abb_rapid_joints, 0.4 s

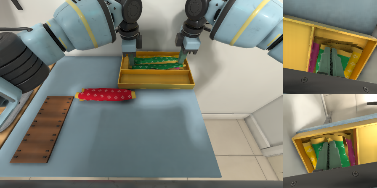R joints 128 24 -86 67 87 -91 -47, 667 -173 39, 5 0 -100, -100 0 -5, 2. L joints 125 7 -80 59 81 -94 -39, 655 42 37, 6 -1 -100, 100 0 6, 2. Torso joints 225. Base. Head 0 54. Camera 242 0 373, 58 0 -81, 0 -100 0
T_ROB_R: MoveAbsJ [128.5,24.3,-86.3,67.4,87.2,-91.5,-47.2], vmax, fine, tool0;
T_ROB_R: g_MoveTo 1.9;
T_ROB_L: MoveAbsJ [125.5,7.3,-80.5,59.5,81.2,-94.3,-38.6], vmax, fine, tool0;
T_ROB_L: g_MoveTo 2.0;
Set_torso [224.9];
Set_base [0.0,0.0,0.0];
Set_head [0.1,54.3];

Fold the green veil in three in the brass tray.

T_ROB_R: MoveAbsJ [128.4,24.7,-86.3,68.1,87.1,-91.4,-46.9], vmax, fine, tool0;
T_ROB_R: g_MoveTo 0.6;
T_ROB_L: MoveAbsJ [125.5,7.6,-80.5,60.2,81.1,-94.3,-38.2], vmax, fine, tool0;
T_ROB_L: g_MoveTo 0.0;
Set_base [0.0,0.2,0.0];
